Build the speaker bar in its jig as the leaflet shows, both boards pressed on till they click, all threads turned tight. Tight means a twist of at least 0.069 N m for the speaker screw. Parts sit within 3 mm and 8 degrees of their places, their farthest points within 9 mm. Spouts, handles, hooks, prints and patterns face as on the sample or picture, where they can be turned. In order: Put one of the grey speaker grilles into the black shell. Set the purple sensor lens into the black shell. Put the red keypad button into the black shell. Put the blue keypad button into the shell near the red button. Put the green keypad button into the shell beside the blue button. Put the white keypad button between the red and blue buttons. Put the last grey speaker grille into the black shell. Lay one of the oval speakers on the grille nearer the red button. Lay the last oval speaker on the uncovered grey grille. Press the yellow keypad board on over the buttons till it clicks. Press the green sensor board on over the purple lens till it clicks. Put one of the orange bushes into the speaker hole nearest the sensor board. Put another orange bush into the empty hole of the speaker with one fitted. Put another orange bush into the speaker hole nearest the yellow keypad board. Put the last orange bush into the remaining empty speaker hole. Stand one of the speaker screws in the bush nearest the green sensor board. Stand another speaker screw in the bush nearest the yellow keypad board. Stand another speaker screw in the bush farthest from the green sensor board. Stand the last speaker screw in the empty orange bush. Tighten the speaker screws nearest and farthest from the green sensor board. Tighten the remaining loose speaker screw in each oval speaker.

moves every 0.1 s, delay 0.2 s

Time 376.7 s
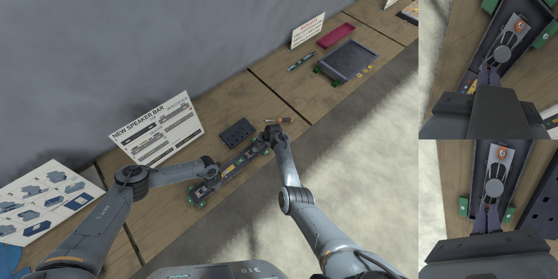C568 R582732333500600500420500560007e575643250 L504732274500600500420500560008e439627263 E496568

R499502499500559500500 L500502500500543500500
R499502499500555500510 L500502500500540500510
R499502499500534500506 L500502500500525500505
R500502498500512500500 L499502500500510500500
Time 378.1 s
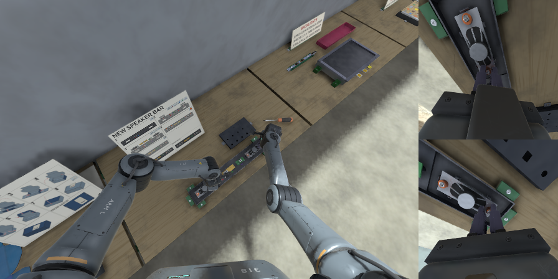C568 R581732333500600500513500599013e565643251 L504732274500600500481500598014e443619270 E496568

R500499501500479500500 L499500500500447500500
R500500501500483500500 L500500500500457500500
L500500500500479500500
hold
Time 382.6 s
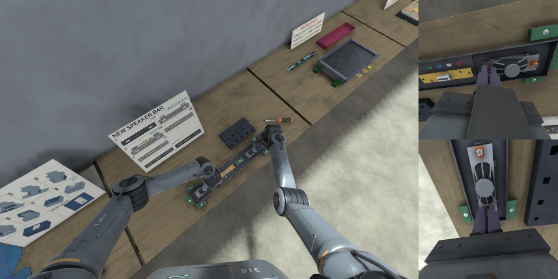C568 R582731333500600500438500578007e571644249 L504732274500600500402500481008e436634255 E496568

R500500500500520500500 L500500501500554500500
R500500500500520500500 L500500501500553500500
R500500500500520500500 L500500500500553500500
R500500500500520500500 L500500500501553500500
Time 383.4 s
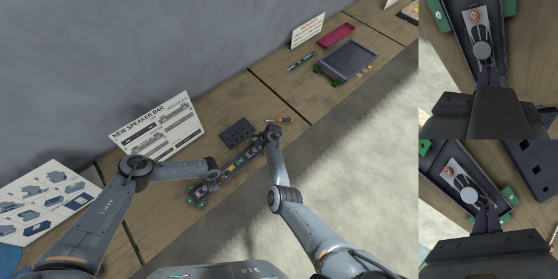C568 R582731333500600500489500599007e566643250 L504732274500600500474500597008e443619269 E496568

L500500500
hold
hold
hold
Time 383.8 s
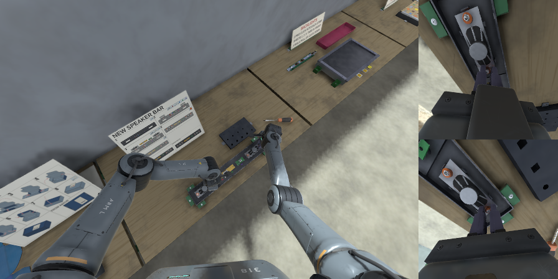C568 R582731333500600500493500600013e566643250 L504732274500600500484500599013e443618270 E496568

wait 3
R500500500500484500500 L501500500500479500500
R500499500500468500500 L501499500500459500500
R501499499500462500500 L500499499500452500500
R500500499500462500500 L500500500500451500500
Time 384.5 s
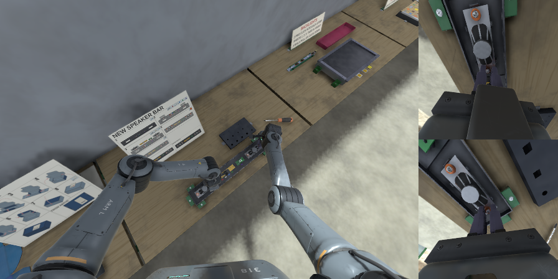C568 R581731333500600500476500597013e566644250 L504732274500600500463500593013e443620269 E496568

R500501500500462500500e515499499 L500500500500451500500
R501500500500462500500 L499500500500451500500
R501499500500463501500 L501500500500451500500
R499500500499463501500 L500501500500452500500
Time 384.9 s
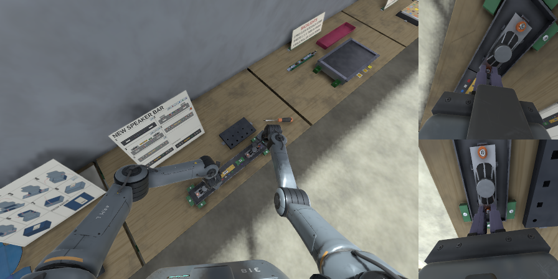C568 R582731333501600500426500568013e572644249 L504731274500600500410500543013e439627263 E496568

R500500501500462500500 L499501500500452500500
R500500501500462500500 L500500500500451500500
R500501500500463500500 L501500500500451500500
R500501500500465500487 L500501500500455500487
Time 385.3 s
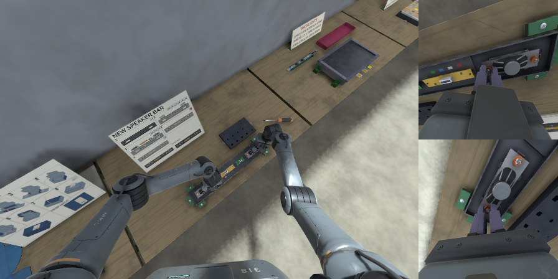C568 R582731333500600500401500516013e577642250 L504732274500600500404500471013e436633256 E496568

R501500500500478500500 L499501500500472500500
hold
hold
hold
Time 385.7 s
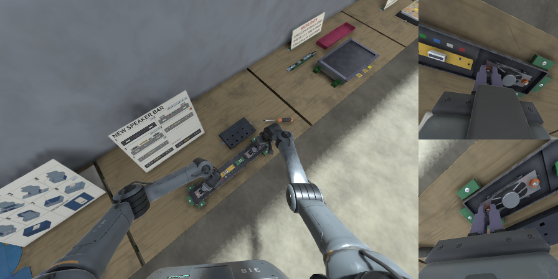C568 R582732333500600500403501475008e581640252 L504732274500600500432500426013e436639249 E496568

L500500500500500500500
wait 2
R499500500500516500500 L500500500500521500500
R499500500500533501500 L500500501501542500500
R499500500500538501500 L500500501501548500500
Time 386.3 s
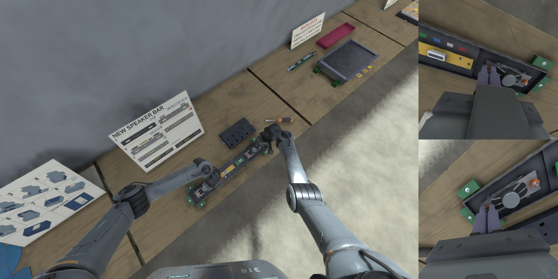C568 R582731333500600500403500475007e581640252 L504732274500600500432500426008e436639249 E496568

R500500500500538500500 L500500501500549500500
R500500500500539500500 L501500501500549500500
R499501500500540500500 L501500501500549500500
R499501500500539500500 L501500500500549500500
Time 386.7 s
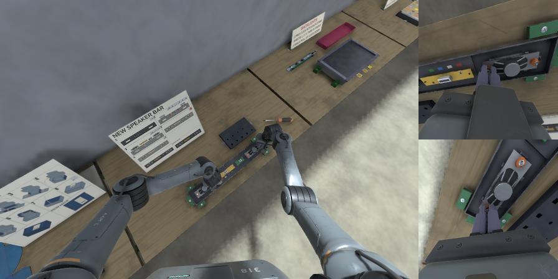C568 R582732333500600500404500527007e577642250 L504732274500600500401500485008e437633257 E496568

R499501499500538500500 L500500499500549500500
R499501499500539501500 L500500499500549500500
R499501499500539501500 L500501499500549500500
R499501500500539500500 L500501500500549500500
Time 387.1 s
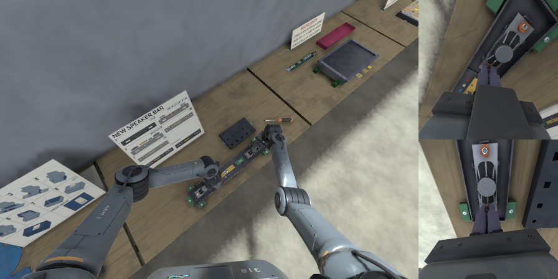C568 R582732333501600500434500575007e571644249 L504732274500600500417500556008e439626264 E496568

R499501500500536500500 L499501500500546500500
R499501499500522500500 L499501500500528500500
R499501499500508500500 L498501500500510500500
hold
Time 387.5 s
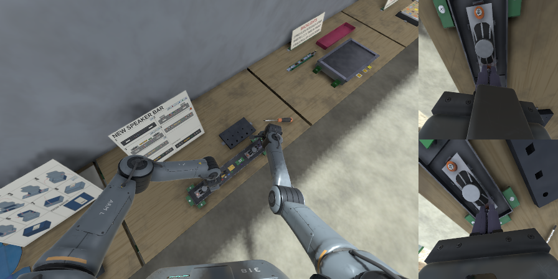C568 R584733327500600500486500599007e568645245 L507733269500600500476500597008e445620265 E496568

hold
hold
R499501500500501500500 L499501500500500501500
hold
hold
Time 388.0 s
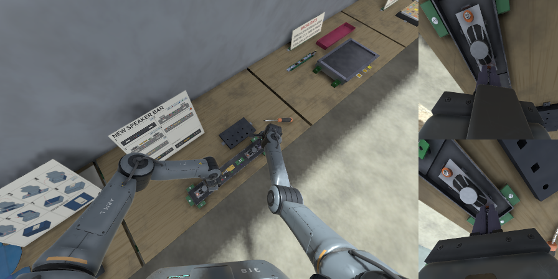C568 R582732333500600500493500600007e566643250 L504732274501600500484500599008e444618270 E496568

R499501499500501500500 L499501500500500500500
L499501500500501500500
hold
hold
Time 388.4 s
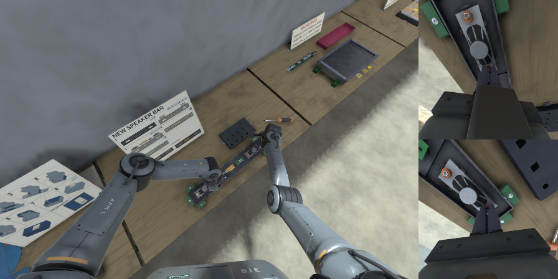C568 R582732333500600500495500600007e565643250 L504732274500600500485500599008e444618270 E496568

R499501500500500500510 L499501500500499500510
R499501500500500500506 L499501500500499500509
hold
hold
L499501501
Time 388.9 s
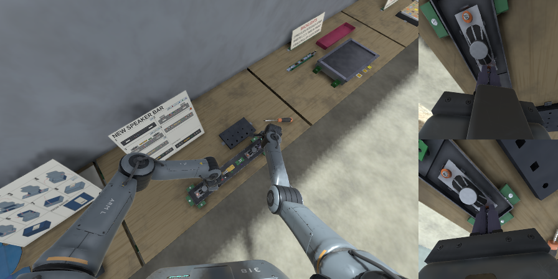C568 R582732333500600500495500600007e565643250 L504732274500600500486500599008e444618270 E496568

hold
R501499501500500500500
hold
hold
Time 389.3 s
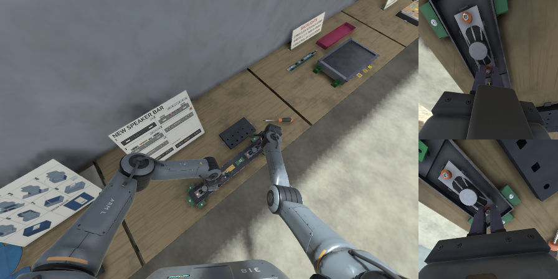C568 R581732333500600500495500600014e565643250 L504732274500600500486500599017e444618270 E496568

hold
R500499501500478500500
R500498501500456500500
R502499499500459500500
R501500499500480500500
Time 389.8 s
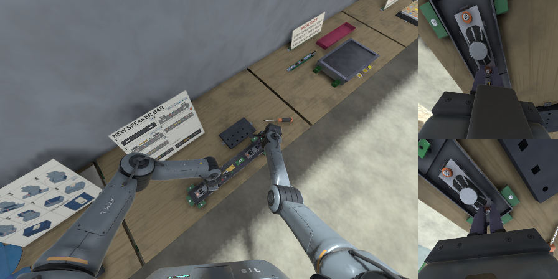C568 R581732333500600500482500598013e566643250 L504732274500600500486500599017e444618270 E496568

hold
hold
hold
R501500500500478500500
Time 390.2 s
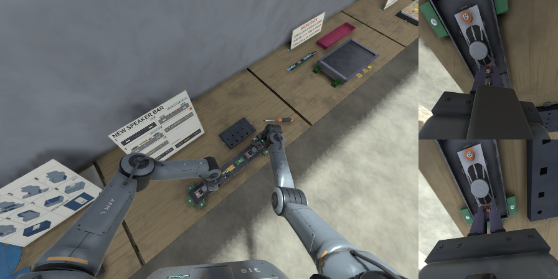C568 R582731333500600500447500585013e569644249 L504732274500600500486500599017e444618270 E496568

R500500500500456500500
R501500500500450500500
R501500500500450500500
R500500500499449500500
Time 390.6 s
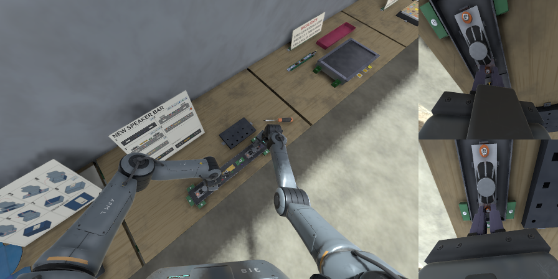C568 R582731333500600500423500563013e572644249 L504732274500600500486500599017e444618270 E496568

R500500500499449500500
R500500501500450501500
R500500501500450501500
R500500500500450500500
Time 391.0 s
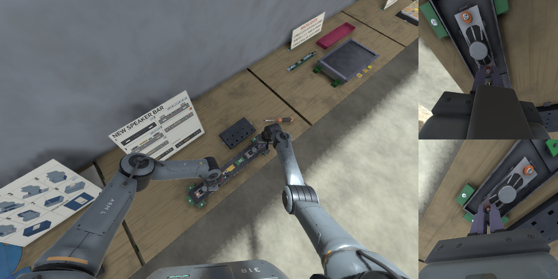C568 R582731333501600500400501491013e579641251 L504732274500600500486500599017e444618270 E496568

R500500500500449500500
R500500500499449500500
R500499501500450500500
R500500501500450501500
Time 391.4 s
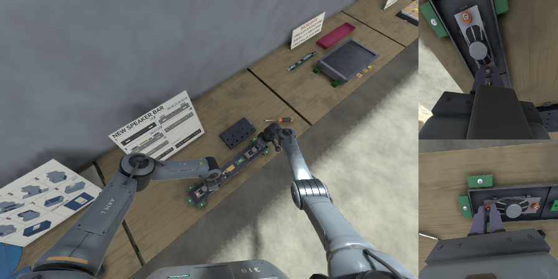C568 R582732333501600500436501424013e585637256 L504732274500600500486500599017e444618270 E496568

R500501499499453501487
R500500500500471500500
R499500500500490500500
hold
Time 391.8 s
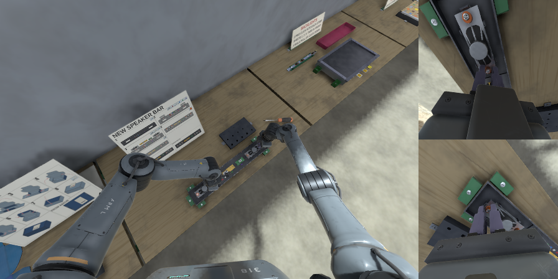C568 R582732333500600500505500400013e589631262 L504732274500600500486500599017e444618270 E496568

R500500501
hold
hold
hold
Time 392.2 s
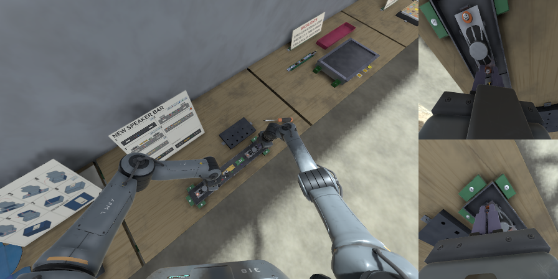C568 R582732333500600500514500401008e589631263 L504732274500600500486500599017e444618270 E496568

R500500501500522500500
R500500501500544500500
R500500501501551500500
R500500501501552500500
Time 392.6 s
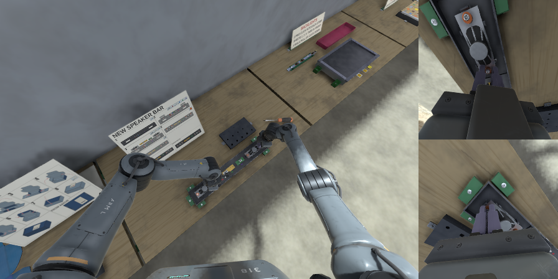C568 R582732333500600499501499400007e589631262 L504732274500600500486500599017e444618270 E496568

R500500501500552500500
R500500500500551500500
R500500500500552500500
R500501500500552500500
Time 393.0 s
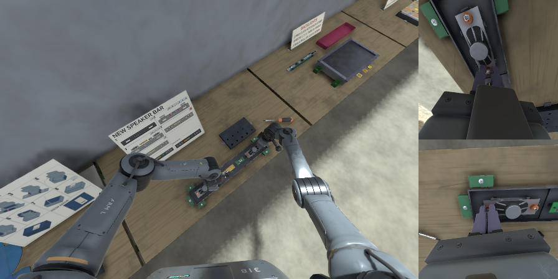C568 R582732333500600500424500435008e585636257 L504732274500600500486500599017e444618270 E496568

R500501500500551500500
R500501499500551500500
R499501498500552500500
R499501499500552500500
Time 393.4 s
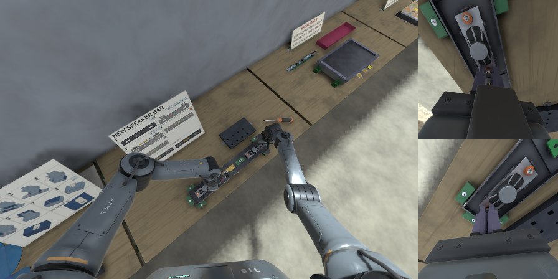C568 R582732333500600500400500508007e579641252 L504732274500600500486500599017e444618270 E496568

R499501500500551500500
R499501500500551500500
R499501499500551500500
R499501499500548500500
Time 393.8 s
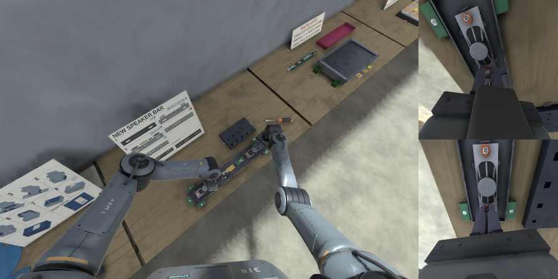C568 R582732333500600500436500576008e572643249 L504732274500600500486500599017e444618270 E496568

R499501500500530500500
hold
R499501500
hold
